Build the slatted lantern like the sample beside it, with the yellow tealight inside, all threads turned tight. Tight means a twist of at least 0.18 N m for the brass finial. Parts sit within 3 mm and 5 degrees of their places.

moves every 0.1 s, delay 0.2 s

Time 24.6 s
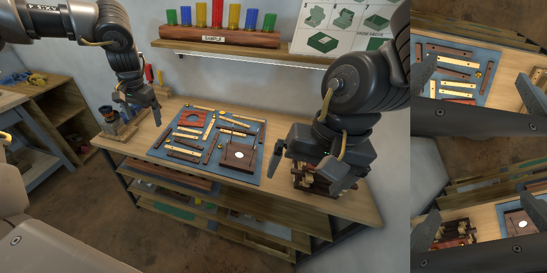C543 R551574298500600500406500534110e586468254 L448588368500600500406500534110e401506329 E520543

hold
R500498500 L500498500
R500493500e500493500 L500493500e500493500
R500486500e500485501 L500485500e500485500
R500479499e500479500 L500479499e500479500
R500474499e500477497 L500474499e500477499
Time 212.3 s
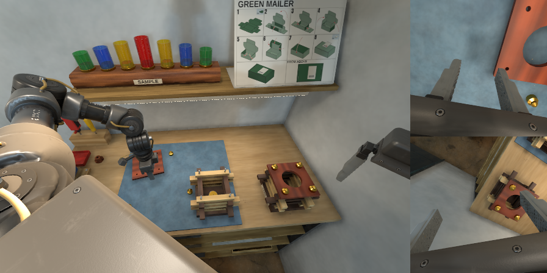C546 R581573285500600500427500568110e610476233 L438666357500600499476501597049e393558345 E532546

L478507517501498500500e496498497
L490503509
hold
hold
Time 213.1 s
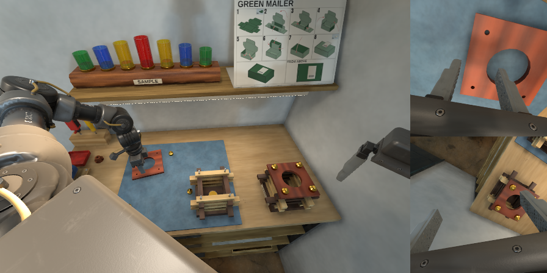C546 R581573285500600500427500568110e610476233 L426670366500600500472500596049e388558342 E532546

L506515501
L508522502
L507523502
L504520501
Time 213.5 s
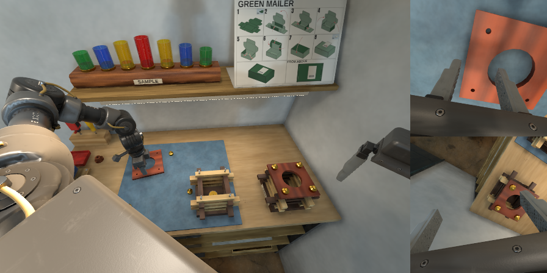C546 R581573285500600500427500568110e610476233 L427675366500600500472500596049e391560343 E532546

L501515500e505512501
L499511499e503510500
L499507499e502506500
Le501503500
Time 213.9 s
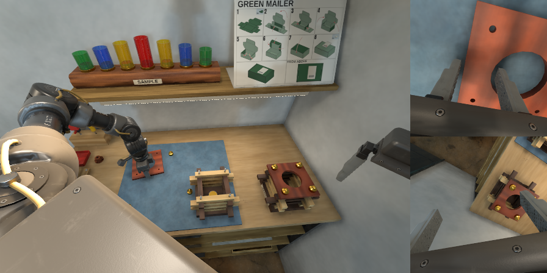C546 R581573285500600500427500568110e610476233 L429683367500600500472500596049e395565346 E532546

hold
hold
L500500500500500500460
L500500500500500500460
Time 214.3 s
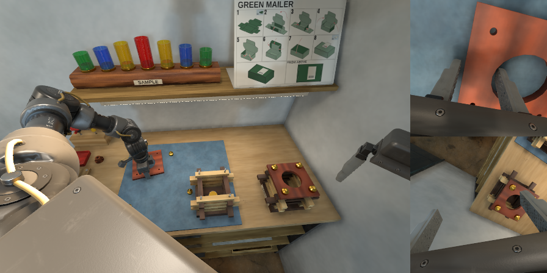C546 R581573285500600500427500568110e610476233 L429685367500600500472500596049e396567346 E532546

L500500500500500500460
L500499500500500500460
L500499500500500500490
L500499500500500500490
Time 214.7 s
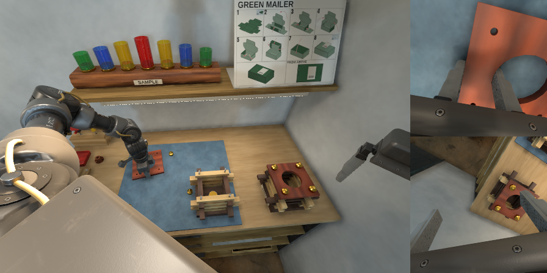C546 R581573285500600500427500568110e610476233 L429685367500600500472500596037e396567346 E532546

L500500500500500500490
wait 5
L501490499
L503479498
L512467494500501500500
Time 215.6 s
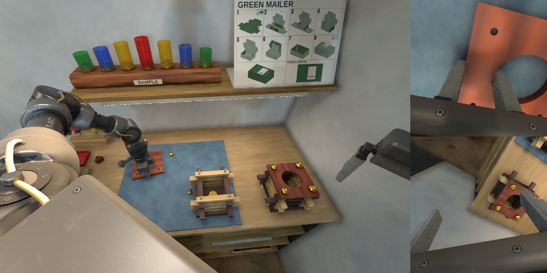C546 R581573285500600500427500568110e610476233 L429685367500600500472500596037e396567346 E532546

L521459487500502501500
L529457483501503501500
L532460481500503500500
L534462480500503500500
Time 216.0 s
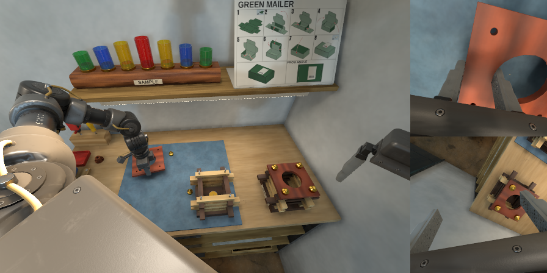C546 R581573285500600500427500568110e610476233 L433673364500600500474500596037e393562344 E532546

L535463480500503500500e516487512
L538466479500503500500e523488516
L540470477499503500500e529489519
L543476475499503500500e539490522
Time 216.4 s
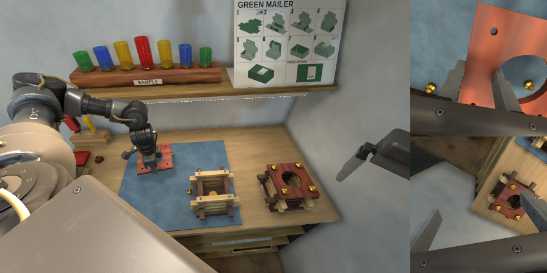C546 R581573285500600500427500568110e610476233 L447656356500600501478499597037e395556347 E532546

L545481473500503500500
L547488473500503500500
L548493472500503500500e563491523
L547497472500503500500e569490518
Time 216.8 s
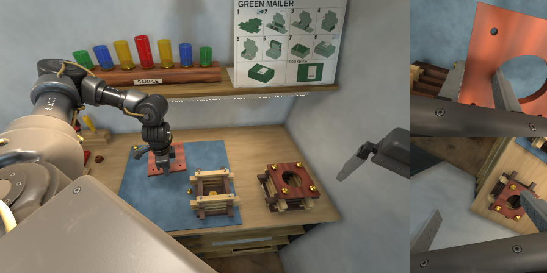C546 R581573285500600500427500568110e610476233 L464645346500600500482500598037e410552356 E532546

L547498472500503500500e569496512
L547500472500503500500e567502508
L547500472500503500500e567503502
L547500472500503500500e568500496
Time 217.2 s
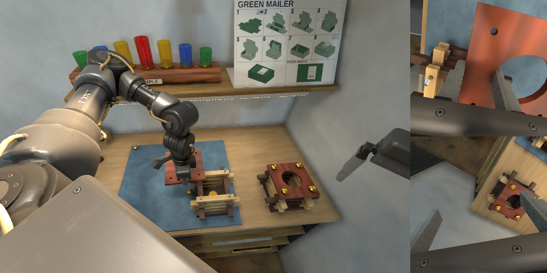C546 R581573285500600500427500568110e610476233 L484644334500600500486500599037e438550363 E532546

L545500473500503499500e566492491
L536500479500502499500e553489489
L525500485500501500500
L512499493
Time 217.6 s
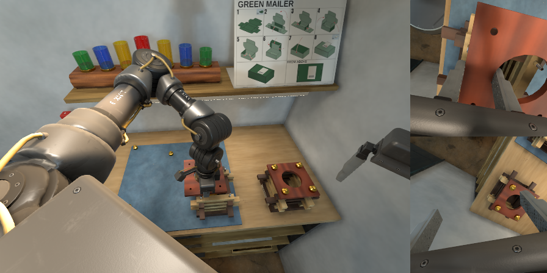C546 R581573285500600500427500568110e610476233 L504644323500600500490500600037e467549362 E532546

L503499498
hold
hold
hold
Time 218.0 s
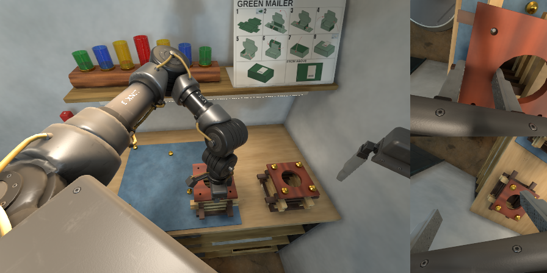C546 R581573285500600500427500568110e609476233 L511644319499600500491500600037e476547360 E532546

L501500500
L502502501501501500500
L501504502
L500505501
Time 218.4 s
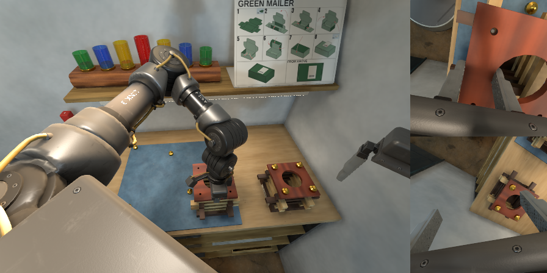C546 R581573285500600500427500568110e610476232 L511644319500600500491500600037e476547360 E532546

L500505500
L500505500
L500504500
L500504500
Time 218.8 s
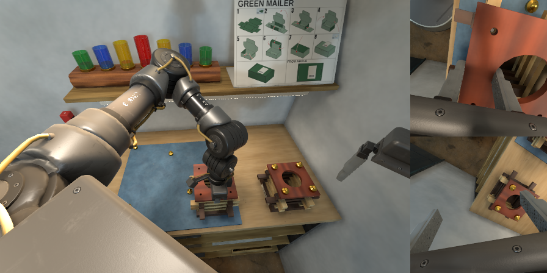C546 R581573285500600500427500568110e610476232 L511646319500600500492500600037e476549360 E532546

L500505500
L500505500
L500505500
L500505500
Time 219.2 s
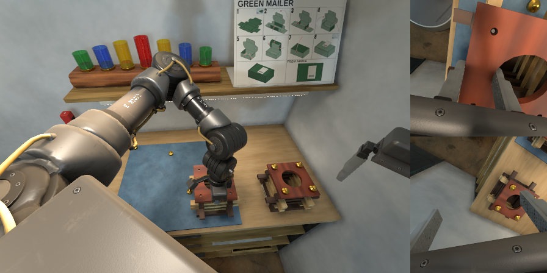C546 R581573285500600500427500568110e609476233 L511648319500600500492500600037e476551360 E532546

L500505499
L500505499
L499504500500500500510
hold
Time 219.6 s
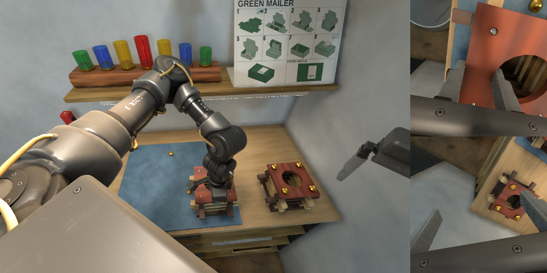C546 R581573285500600500427500568110e610476233 L511650319500600500492500600037e476553360 E532546

hold
hold
hold
hold
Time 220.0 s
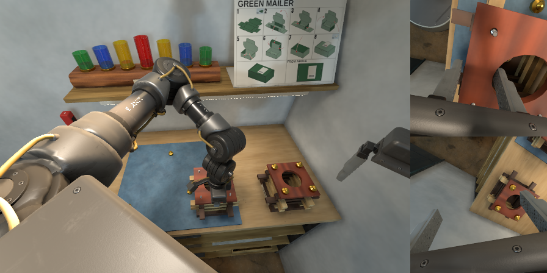C546 R581573285500600500427500568110e610476233 L511651319500600500492500600047e476554360 E532546

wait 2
L498490501500500499500
L494480503500500498488
L479480511500500495500
L463487519500500491500
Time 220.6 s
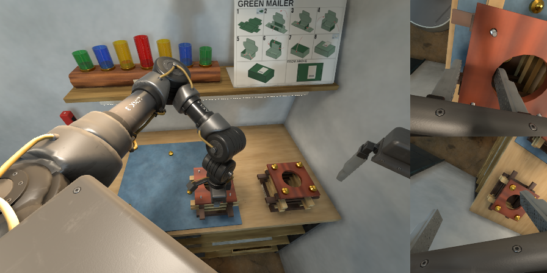C546 R581573285500600500427500568110e609476233 L511650319500600500492500600047e475553360 E532546

Re500499500 L452496523501500489500e408502509
L450504523501500487500e396510498
L452515515501500486500
L458526506501500486500
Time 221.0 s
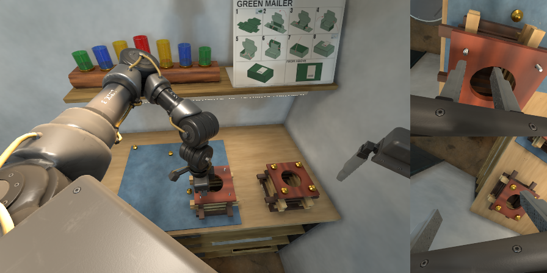C546 R581573285500600500427500568110e609476233 L497644326511599501492500600035e449550364 E532546

L467537497501500486500
L478544494501499487500
L491543509502499485500
L503536527502500484500
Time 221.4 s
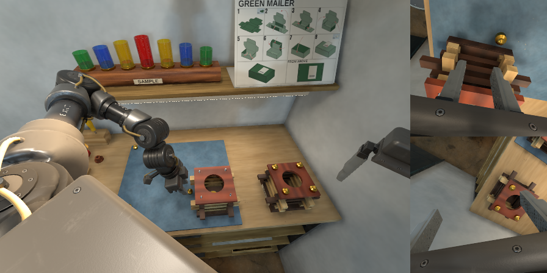C546 R581573285500600500427500568110e610476232 L481654329531595502492501600035e408563353 E532546

L509522533502500486500e491508491
L512510527501500490500e500503499
L510503516
hold
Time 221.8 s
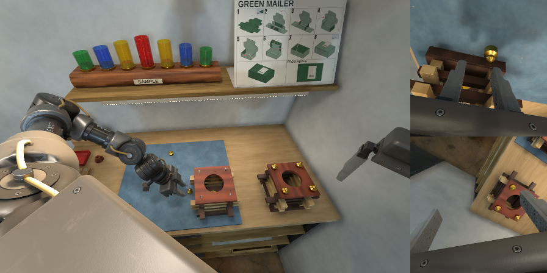C546 R581573285500600500427500568110e610476233 L479669337549587504491500600035e395571344 E532546

hold
L500499499
hold
L500503500
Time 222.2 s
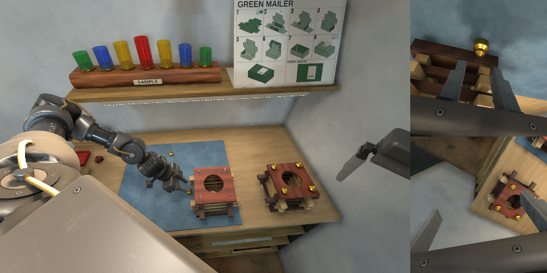C546 R581573285500600500427500568110e609476233 L481671341553585504492500600035e395572344 E532546

L501508500
L501514500
L500520500
L502521500
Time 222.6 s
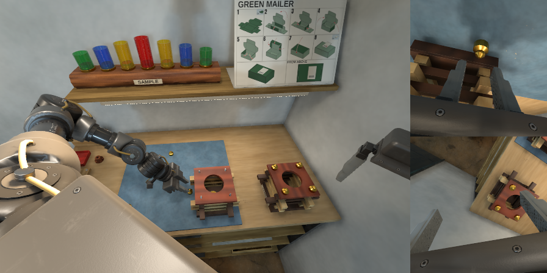C546 R581573285500600500427500568110e610476233 L481672341553585504491500600035e396573344 E532546

L505518500
L507513500
L506509500
L504506500
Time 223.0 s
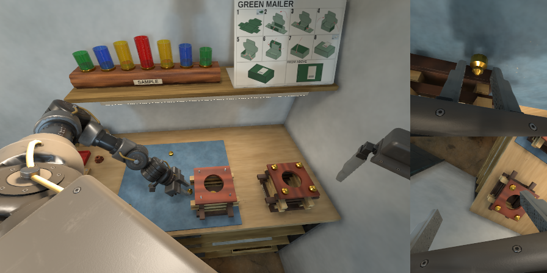C546 R581573285500600500427500568110e610476233 L482680341553585504492500600035e399578345 E532546

hold
L500500500
hold
L500500500500500500481
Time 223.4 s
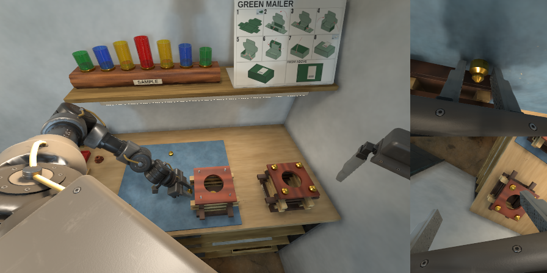C546 R581573285500600500427500568110e609476233 L484683341553585504492500600035e401580345 E532546

hold
hold
hold
hold
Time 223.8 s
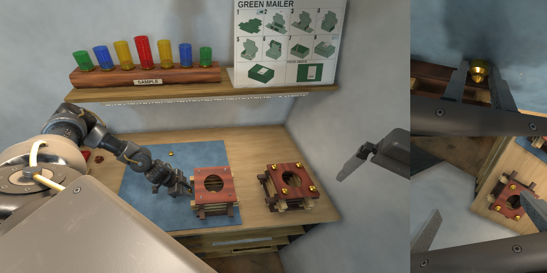C546 R581573285500600500427500568110e610476233 L484683341553585504492500600025e401580345 E532546

hold
L497498500
L490496499
L482495498
L474497497
